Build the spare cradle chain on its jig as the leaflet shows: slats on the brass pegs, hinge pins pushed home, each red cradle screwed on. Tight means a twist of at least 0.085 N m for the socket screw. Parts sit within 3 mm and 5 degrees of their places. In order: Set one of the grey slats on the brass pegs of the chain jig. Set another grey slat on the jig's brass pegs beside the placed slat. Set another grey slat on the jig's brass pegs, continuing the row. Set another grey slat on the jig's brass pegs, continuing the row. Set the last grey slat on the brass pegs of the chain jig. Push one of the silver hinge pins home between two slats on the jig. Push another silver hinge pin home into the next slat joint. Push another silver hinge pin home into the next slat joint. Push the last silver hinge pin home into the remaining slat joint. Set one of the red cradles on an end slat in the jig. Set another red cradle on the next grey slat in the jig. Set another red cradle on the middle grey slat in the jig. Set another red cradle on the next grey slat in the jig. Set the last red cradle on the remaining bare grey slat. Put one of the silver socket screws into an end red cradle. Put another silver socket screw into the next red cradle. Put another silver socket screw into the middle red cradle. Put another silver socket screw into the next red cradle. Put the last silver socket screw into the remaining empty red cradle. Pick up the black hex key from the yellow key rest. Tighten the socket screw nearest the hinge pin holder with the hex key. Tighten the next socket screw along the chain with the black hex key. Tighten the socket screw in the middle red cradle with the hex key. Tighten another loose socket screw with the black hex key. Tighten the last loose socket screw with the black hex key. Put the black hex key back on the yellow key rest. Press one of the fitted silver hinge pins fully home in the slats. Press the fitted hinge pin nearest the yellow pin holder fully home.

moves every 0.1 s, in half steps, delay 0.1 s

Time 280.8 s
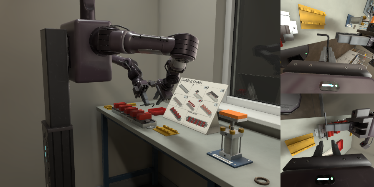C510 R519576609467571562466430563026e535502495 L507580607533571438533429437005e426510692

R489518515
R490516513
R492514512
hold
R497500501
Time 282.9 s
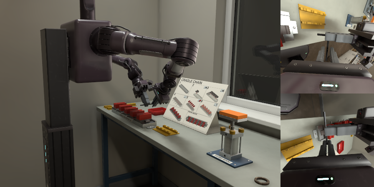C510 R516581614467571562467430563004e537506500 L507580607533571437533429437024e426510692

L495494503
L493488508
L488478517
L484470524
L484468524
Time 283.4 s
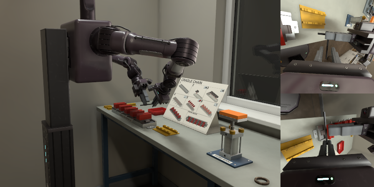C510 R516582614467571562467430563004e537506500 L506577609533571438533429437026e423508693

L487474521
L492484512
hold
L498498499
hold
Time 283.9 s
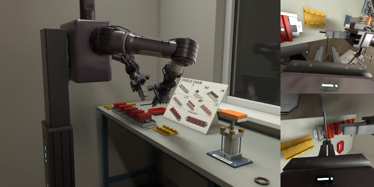C510 R516581614467571562466430563004e537506500 L504572614533571438533429437026e417505694

hold
R498498499 L489502507501498503500
L479504519505496506500
L463508537509492511500
L446512552513488519500
L437514560514486521500
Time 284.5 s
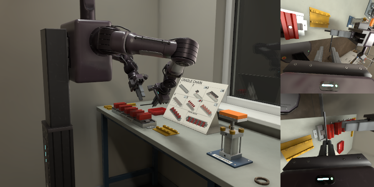C510 R516581614467571562467430563004e537506500 L499573618531575441539433436026e413504695

L434516565517486520500
L433516567519486521500
L434516565519484521500
L435516566517484520500
L433516567517484520500
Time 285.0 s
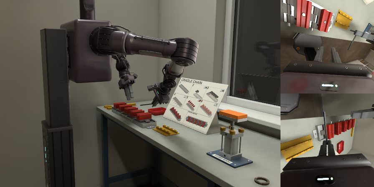C510 R516581614467571562466430563004e537506500 L482578637523588458559453435026e399500694

L434514565519482519500
L434514565519482519500
L432514565520482517500
L433514567520482517500
L433514567521482515500
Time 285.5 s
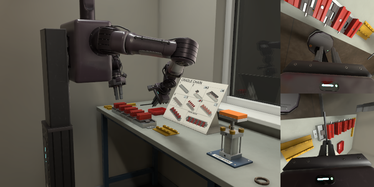C510 R516581614467571562466430563004e537506500 L463582656513596477576476440026e385497690

L435514566521482515500
L437512562519482512500e469498484
Re501496503 L442510557517484512500e469500484
L456506541514488509500e482500490
L474502523509494505500e493500496
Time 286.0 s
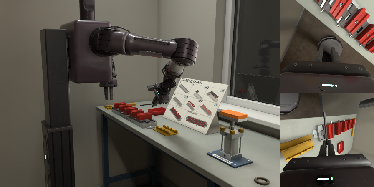C510 R516582614467571562466430563004e537505500 L447586672503600494587494451026e375496685

L487502508505498504500e500500500
Le505502504
hold
hold
hold
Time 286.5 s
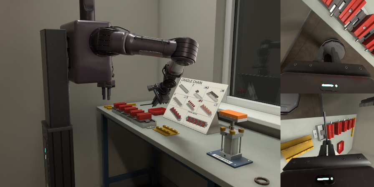C510 R516582614467571562467430563004e537505500 L443587677500600500589500454026e373496684

hold
hold
L501498496
hold
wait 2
B500501503
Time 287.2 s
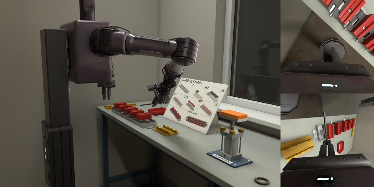C510 R516581614467571562466430563004e537505500 L443587677500600500589500454026e373496684

B501504513
B502509528
B503513542
R496500505500500500500 B504517553
B505520562
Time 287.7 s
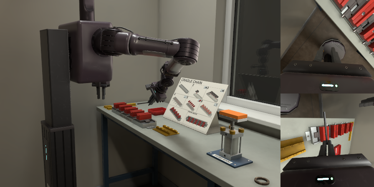C510 R510581627461571559461430559004e540505512 L431586682499600500593501463026e363496683

B505522568
B504523571
B504523571
B504521569
B504519563
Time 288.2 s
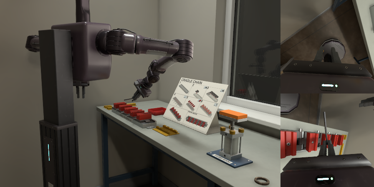C510 R485582660447571546446430547004e545505556 L394587692500600500599500489026e330496675

B504517554
B503514543
B502509530
B501505516
hold
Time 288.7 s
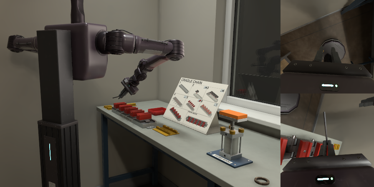C510 R465582676440571537439430537004e541505587 L369587693500600500600500506026e307496664

R504498495
hold
hold
hold
hold
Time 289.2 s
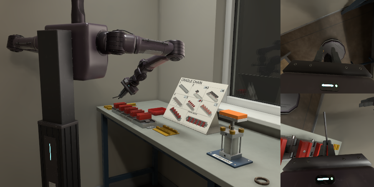C510 R465582676440571537439430537004e541505588 L370586692500600500600500506026e306496663

hold
hold
hold
R501500490506490494500
R501500484515478486500
R501502471529460474500
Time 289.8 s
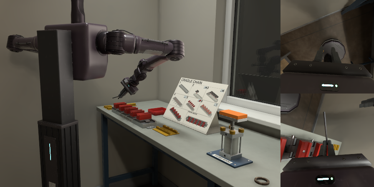C510 R465582676440572536437430534004e541505588 L370587693500600500600500506026e306496663

R502504459539442464500
R502504453542434459500e503472497
R502504453545428457500e503466499
R502504453542426459500
R503504451540424460500
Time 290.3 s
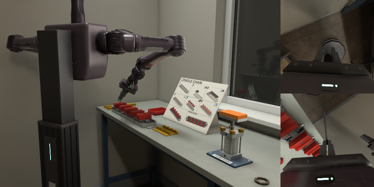C510 R465583666447578532416455471004e542498586 L369587692500600500600500506026e306496663

R503504451540422460500
R503506451537420461500e500474500
R502504453535420463500e499470504
R504504453533418462500e499474504
R508504454532416464500e494476506
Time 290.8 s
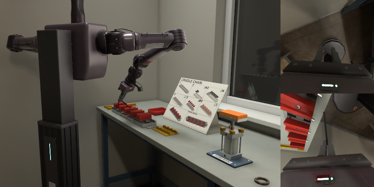C510 R466584653456586526455504411004e542492585 L370587693500600500600500506026e306496663

R511504459530412465500e501490498
R518504464530410465500e499498497
R523504467527410468500e499500496
R527504473524410470500e499500497
R532504479522408469500
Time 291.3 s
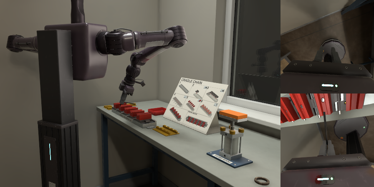C510 R469586643466592520532531411004e542489584 L369587693500600500600500506026e306496663

R536504484522408471500e497492501
R540504485517408472500e501500496
R543504488514408475500e501494498
R546502493513408477500e497494501
R547502496512406476500e499496502
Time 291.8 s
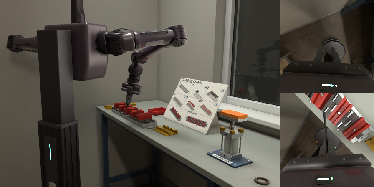C510 R480587638479597512596523485004e542487583 L369587693500600500600500506026e306496663

R548504494509406478500
R547504496506406481500
R547502496503406482500e503502499
R545502495503408484500e499502502
R546506493501410484500e498494506
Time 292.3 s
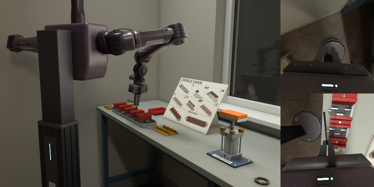C510 R493588638490599506573503568004e542486583 L369587693500600500600500506026e306496663

R544508495500416485500e498506506
R537512495497426489500e500508506
R526516496496446492500
R516518497497466495500
R507512498501484498500
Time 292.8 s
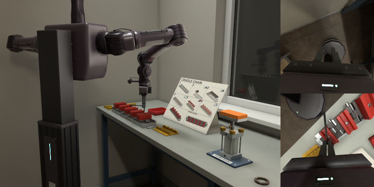C510 R503591637499600501514499599004e542486584 L370586693500600500600500506026e306496663

hold
R499498496500500500500
hold
R498500499
R493508508
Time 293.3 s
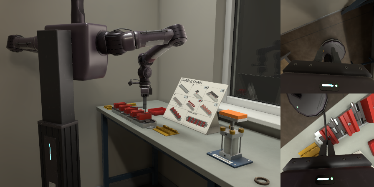C510 R504593637500600500503500600004e542487584 L370587692500600500600500506026e306496663

R488514513
R491514510
R497512503
R499506497
hold
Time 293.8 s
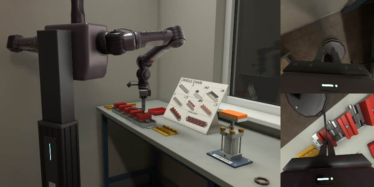C510 R503596640500600500503500600004e541488589 L369587693500600500600500506026e306496663

hold
hold
R501500498
hold
R503500497
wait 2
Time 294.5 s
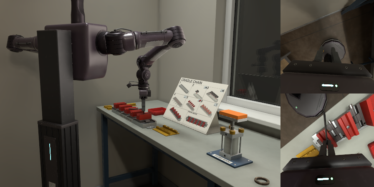C510 R503596639500600500503500600004e541489589 L369587693500600500600500506026e306496663

hold
R499502497
R499504497
R499506497
R501506498
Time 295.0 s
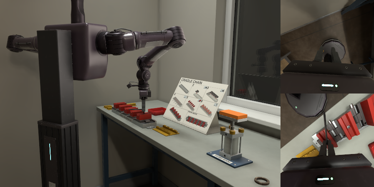C510 R503597639500600500503500600004e541489589 L369587693500600500600500506026e306496663

R501506498
R501506498
hold
hold
R501502498499546502500
R500500500499590502500
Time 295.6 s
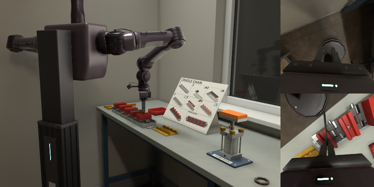C510 R503598639500600500503500600004e541490589 L369587692500600500600500506026e306496663

R500500500500604500500
R502500501502606501500e502512494
R503500499502606501500
R503500499501606498500
R503500499501606498500
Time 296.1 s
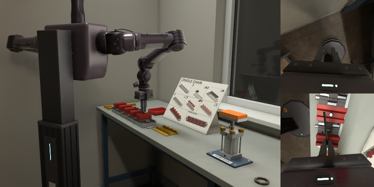C510 R503598640499600500576500565004e542494587 L370586693500600500600500506026e306496663

R503500499500606500500
R503500497500606500500e501510498
R503500497500606500500
R501500496500606500500
R501500496501604498500
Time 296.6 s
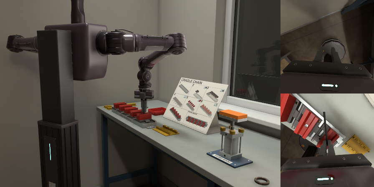C510 R503598640500600500592500460004e542497585 L369587693500600500600500506026e306496663

R501500496501604498500e501510498
R501500496500606500500
R501500496500606500500
R499500496500606500500
R499500496500606500500e501508496
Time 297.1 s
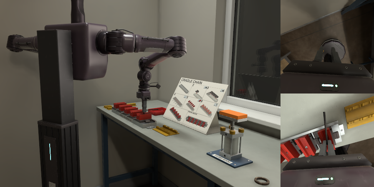C510 R504598639500600500515500401004e542501584 L370587693500600500600500506026e306496663

R499500496500606500500
R499500496500604500500
R499500496500604500500e501506498
R497500497500606500500
R497500497500606500500
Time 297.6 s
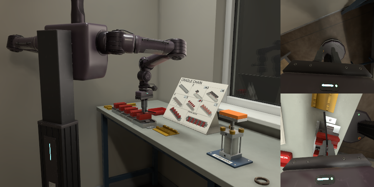C510 R504598639500600500432500427004e542504582 L370587693500600500600500506026e306496663

R497500497502606501500e499494504
R499500497502606501500
R499500497500604500500
R498500499500600500500e499508502
R498500499500578500500
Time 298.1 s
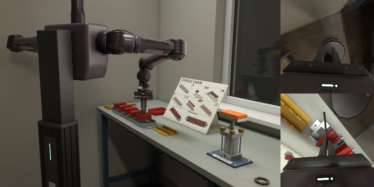C510 R503598639500600500402500519004e542505582 L369587692500600500600500506026e306496663

R500498500500552500500
R501492498502526501500
R501486498502502501500
R501488498500458500500
R501494496500416500500e502476507
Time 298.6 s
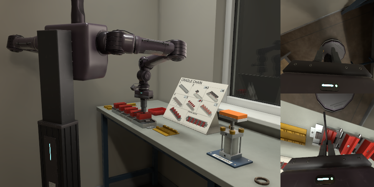C510 R503597639500600500424500565004e542505581 L370587693500600500600500506026e306496663

R501498496500398500500e500466515
R501498498500396500500
R503500499500396500500
R503500497500396500500
R503498497500396500500e497486510
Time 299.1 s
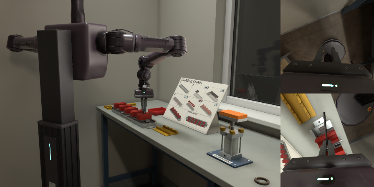C510 R503596639500600500401500490004e542500583 L369587693500600500600500506026e306496663

R501498498500396500500
R500500500500396500500
R502500501500396500500
R502500501500396500500e498486512
R501500498500394500500
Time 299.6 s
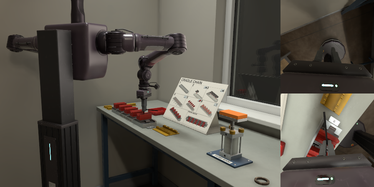C510 R504597639500600500463500407004e542497584 L369587693500600500600500506026e306496663

R498498499500394500500
R500498500500396500500
R500500500500396500500
R500500500502396501500
R498498499502396501500
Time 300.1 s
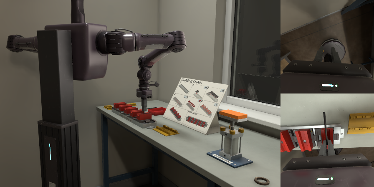C510 R504597640500600500559499419004e542494586 L369587693500600500600500506026e306496663

R499498497500396500500
R499500497500396500500e496484511
R498500499500396500500
R497498497500396500500
R497498497500396500500e499500504
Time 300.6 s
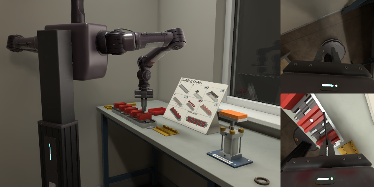C510 R503597640500600500600500505004e541491588 L370586693500600500600500506026e306496663

R499500497500396500500
R499500496500396500500
R499498496499396502500
R499500496500400500500e499496502
R501500498500422500500
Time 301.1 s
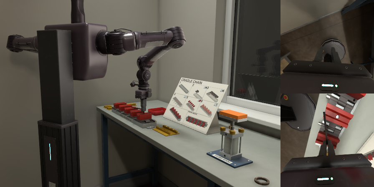C510 R503597640500600500558500581004e541489589 L370587693500600500600500506026e306496663

R499498496500448500500
R501498496500474500500
hold
hold
hold
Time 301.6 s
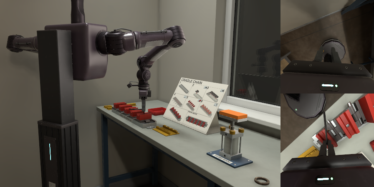C510 R503597639500600500510500600004e541488589 L369587693500600500600500506026e306496663

R499500497
R498502499
R498504499
R499504497e504516495
R501506496e505522491
R501508496
hold
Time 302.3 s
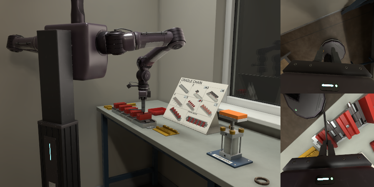C510 R502597640500600500510500600004e541491589 L369587693500600500600500506026e306496663

hold
R501502496
R501496496
R501494496
hold
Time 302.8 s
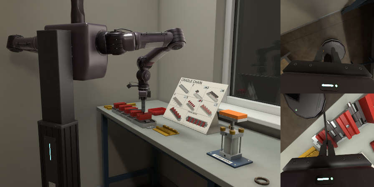C510 R502597639500600500510500600004e541491588 L370587693500600500600500506026e306496664

R501500498
R501504498
hold
R501504498
hold
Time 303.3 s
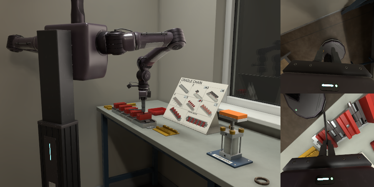C510 R503597639500600500510500600004e541491589 L369587693500600500600500506026e306496663

hold
hold
R499500497
R499502497
hold
hold
